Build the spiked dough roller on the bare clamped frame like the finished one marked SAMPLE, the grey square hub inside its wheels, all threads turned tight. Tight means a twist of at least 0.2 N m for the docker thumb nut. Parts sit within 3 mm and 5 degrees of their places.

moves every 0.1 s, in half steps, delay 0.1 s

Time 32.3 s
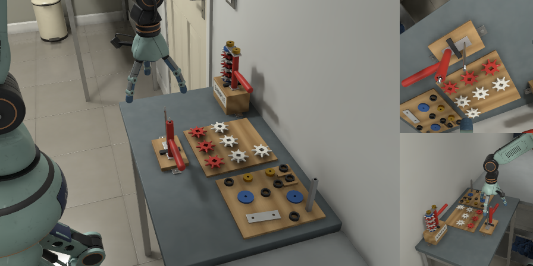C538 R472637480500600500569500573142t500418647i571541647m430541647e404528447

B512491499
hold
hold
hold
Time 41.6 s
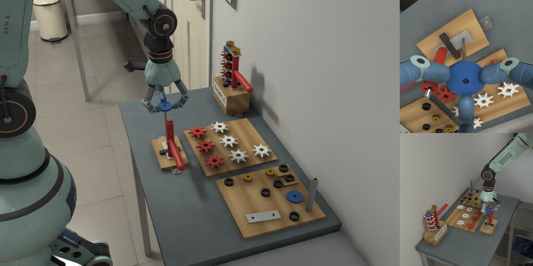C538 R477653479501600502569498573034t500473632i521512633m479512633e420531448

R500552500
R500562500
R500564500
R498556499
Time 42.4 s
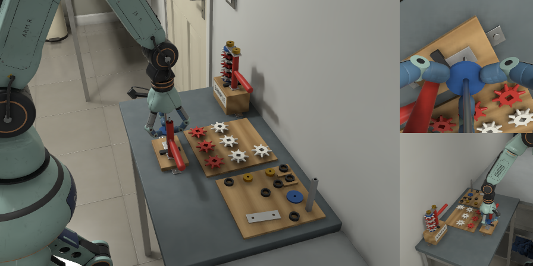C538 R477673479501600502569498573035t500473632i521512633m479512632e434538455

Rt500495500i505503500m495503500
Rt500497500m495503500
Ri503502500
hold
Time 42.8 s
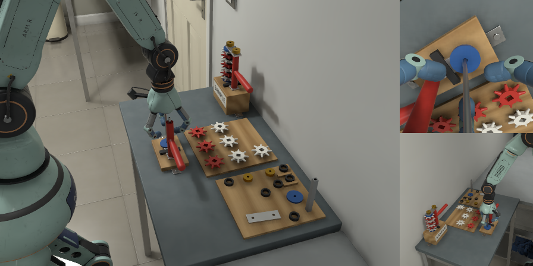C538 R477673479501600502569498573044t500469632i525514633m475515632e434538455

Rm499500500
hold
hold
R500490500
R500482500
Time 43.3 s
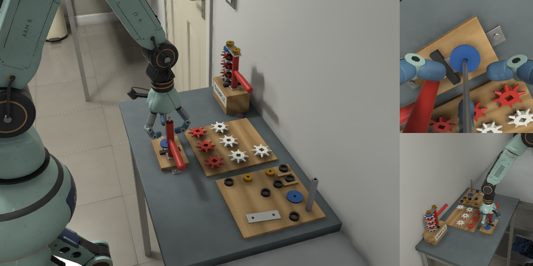C538 R477673479501600502569498573046t500469632i527515633m473515632e434538455

R500486500
hold
R500500500
hold
hold
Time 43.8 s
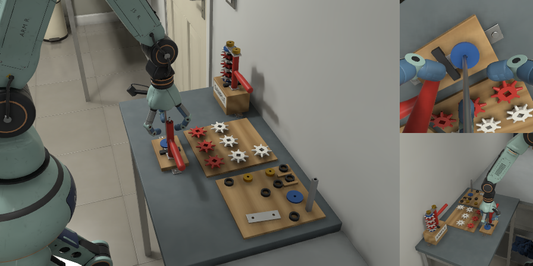C538 R477671479501600502569498573046t500469632i527515633m473515632e432537454

Rt500495506i505503506m495503506
Rt500479514i519511514m481511514
Rt500467514i529517514m471517514
Rt500460507i533519507m467519507
Rm478513502
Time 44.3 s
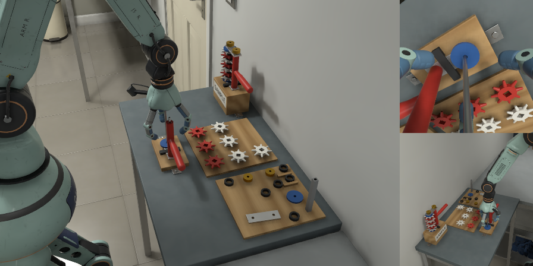C538 R477671479501600502569498573088t500448646i545526646m455526646e432537454

Rt500484498i515509498m485509499
hold
Rt500496499
hold
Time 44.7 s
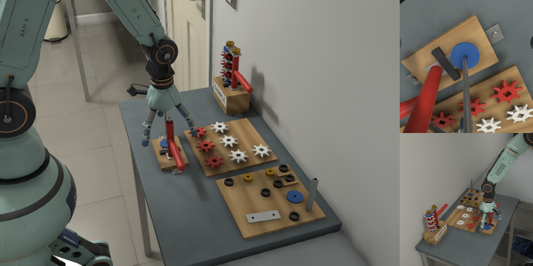C538 R477671479501600502569498573142t500419647i570540647m430541647e432537454

R500496500t500506501i495497500m505497500
R500474500t500514500i490494500m510494500
R500450500i490494500m509495499
R500434500t500509499i491494499m508495499
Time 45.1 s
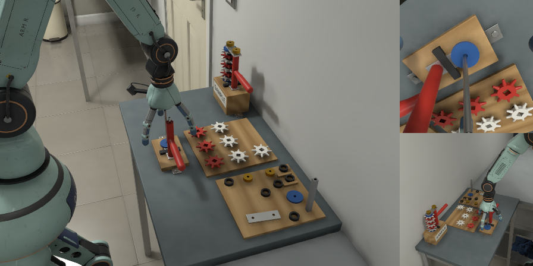C538 R477668479501600502569498573134t500425647i565538647m435538648e430536454

R501430498t500506500i490494500m509495500
R504428498t500505500i490494500m510494500
R509432494t500505500i489494500m510494500
R528452482t500506500i490494500m510494500
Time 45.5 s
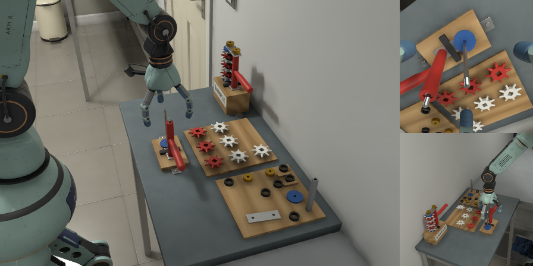C538 R477654478501600502569497573108t500436647i552530647m447531647e420531448

R545474469t500508500i490494500m510494500
R557492462t500509500i489494500m510494500
R560502460t500509500i489494500m510494500
R561508458t500508500i489494500m510494500
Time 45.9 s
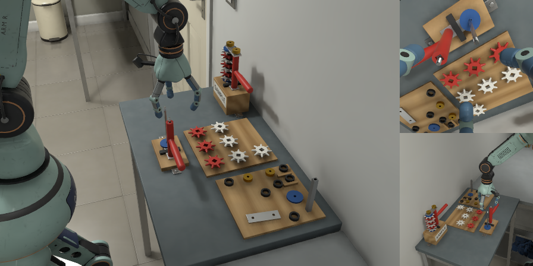C538 R485646473501600503569498573083t500445647i540523647m459524647e420531447

R560508460498498499500t500509500i489494500m511494500
R560508460t500512500i489494500m511494500
R560508460498500499500t500512500i489494500m511494500
R559508459t500512500i495497500m510494500
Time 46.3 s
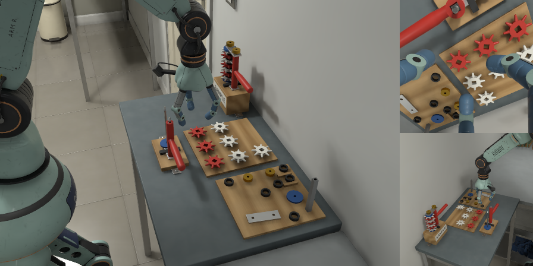C538 R498648463500600502568498573056t500457647i527515647m471517647e430535447

R559506459t500512500i495497500m505497500
R559506459t500512500m504497500
R560508460498500499500t500501499i497498499m503498499
R560508460t500503498i493496497m508496497
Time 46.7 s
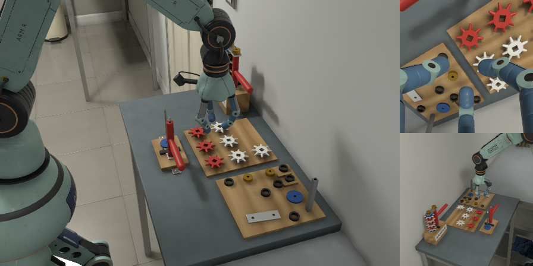C538 R511649454500600502568498573033t500473647i520511647m480512647e439539445

R559506459t500502499i498499499m502499499
R559506459t500507499i496497498m504498498
R559508459498500499500t500508498i493496497m507496497
R560508460
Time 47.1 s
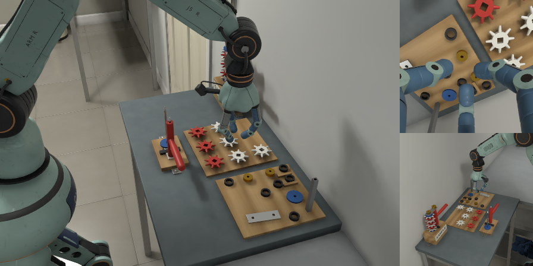C538 R524651445500600502568499573023t500476645i515509645m485509645e449545443

R560508460t500500502i505503503m495503503
R559508459
R559506459i507504503m493504503
R560506460
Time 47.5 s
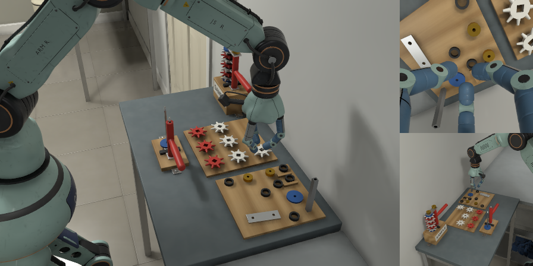C538 R537652436500600501568499573021t500480646i515509646m485509646e458554439

R560508460498500499500
R560508460
R559508459
R559508459
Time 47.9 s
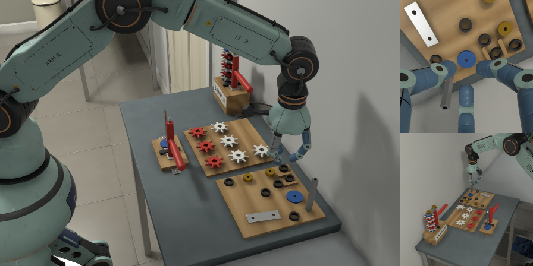C538 R550654427500600501568500573026t500479647i518510647m482510647e468565435

R559508459
R556508464
R548506469
R529504480
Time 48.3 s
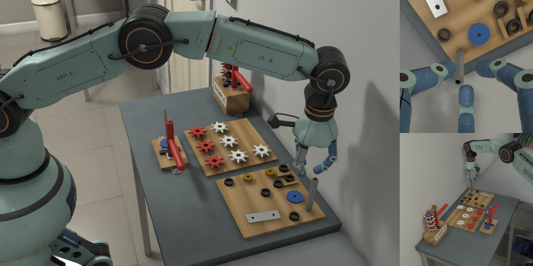C538 R563655418500600501568500573026t500479647i518510647m482510647e477581430

hold
hold
hold
hold
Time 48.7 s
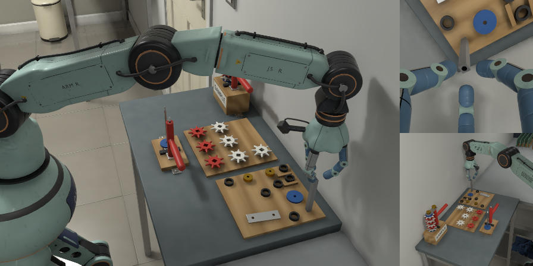C538 R566656416500600501568500573026t500479647i518510647m482510647e480589428

R500520500
R498540499499498502500
R498550499
R500550500
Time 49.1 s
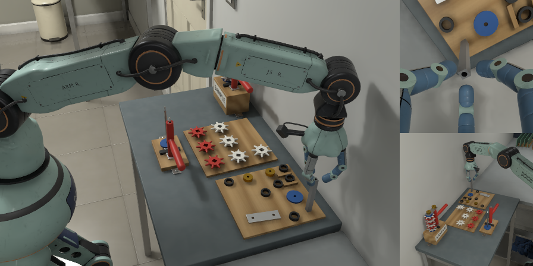C538 R566660416500600500568500574026t500479647i518510647m482510647e481589428

R498548499
R498540499
R500520500
R500506500
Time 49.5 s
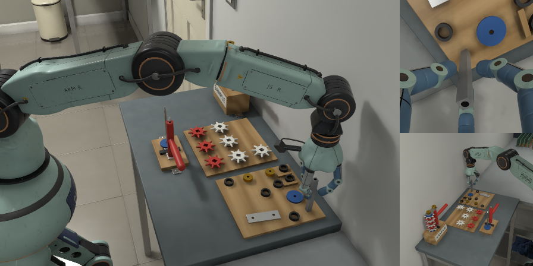C538 R566670416499600500568500574026t500479647i518510647m482510647e482592428

hold
R500500500t500505500i496497500m505497500
hold
Rt500505500i495497500m505497500
Rt500505500i495498500m505497500
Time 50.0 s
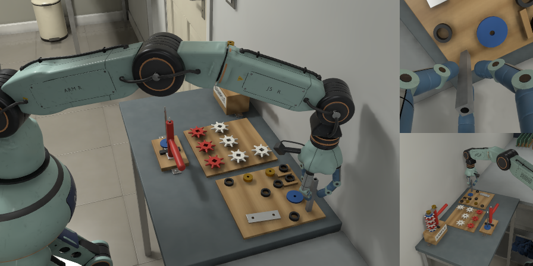C538 R566671416499600500567500574019t500483647i516508647m485509647e482593428

Rt500505500i495498500m505497500
Rt500500499i495497500m501499500
Ri495497500m500499499
Rt500504498i497498498m505496497
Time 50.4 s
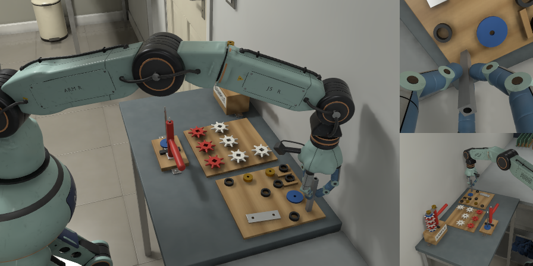C538 R566671416500600500567500574011t500486647i511506647m488507648e482593428

Rt500510497i493496495m512493494
Rt500512495i490495493m515492492
hold
Rm512490492
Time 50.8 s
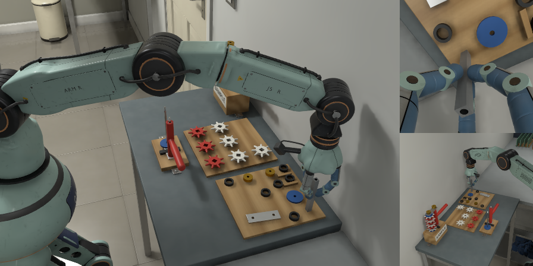C538 R566671416499600500567500574007t500488646i508505646m490507647e482593428

Rt500509496
hold
hold
R500478500
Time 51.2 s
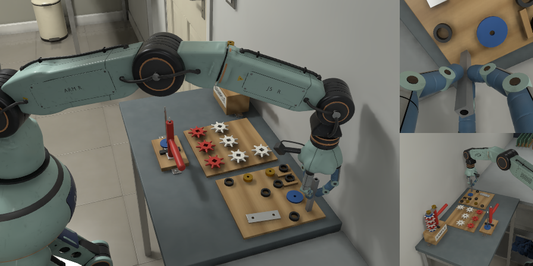C538 R566671416499600500567500574007t500488646i508505646m490507647e482593428

R499456502
R484438511
R466434524
R444444540500502500500t500511495i490494494m512489492
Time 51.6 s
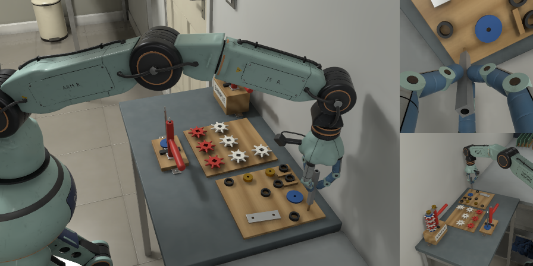C538 R565663417500600500568500574007t500488646i508505646m490507647e480587429

R426464550500502500500t500510496i491495495
R416474556t500511495i490495494
R415476557500502500500t500512494i488494493m514488491
R416476559t500513493i487493492m516487490
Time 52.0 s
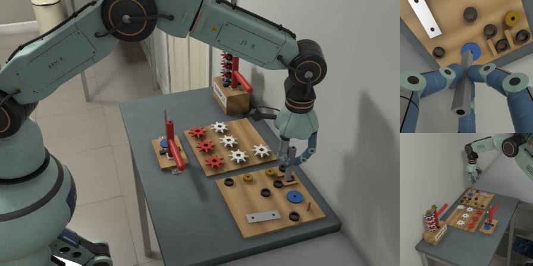C538 R550654427501600500568500573007t500488647i508505646m490507647e468564435

R417476557t500514493i486492491m516486489
R416476559
R416476559499502502500
R416476559
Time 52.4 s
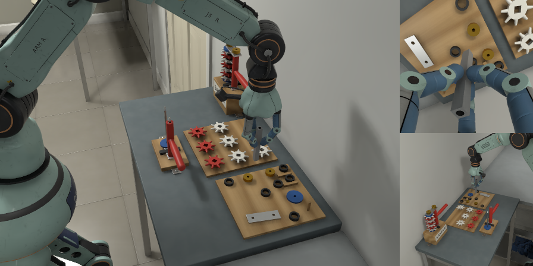C538 R532649440501600500569499573006t500488647i508504646m490507647e453549441

R417476557
R417476557501502503500
R417478557i487493492m516486488
R416478559
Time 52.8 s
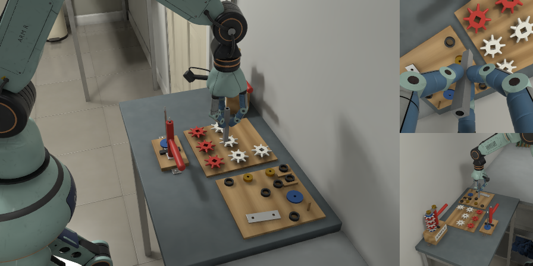C538 R514644452501600499570500572006t500488647i507504646m490507647e438539445

R418476560
R418476560
R419476558501502503500
R420476556
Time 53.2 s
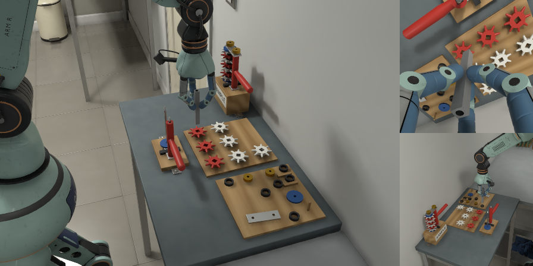C538 R496639465501600499570500571006t500488647i507504646m490507647e423532446

R424478554502502501500
R436482545i488493492m515485488
R453488534
R477494518
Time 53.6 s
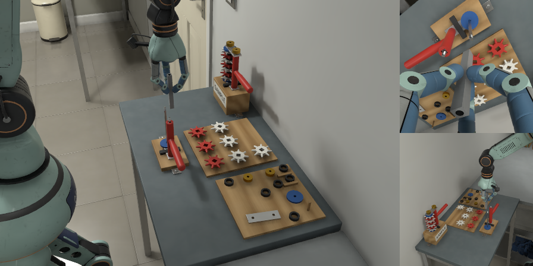C538 R480634476502600499571500570006t500488647i507504646m490506647e411529444

Rt499512494i491495495m513487491
Rt499511494i493497496m512488492
R500500500m511488492
R499500502497500501500t499511494i493497496m512487491
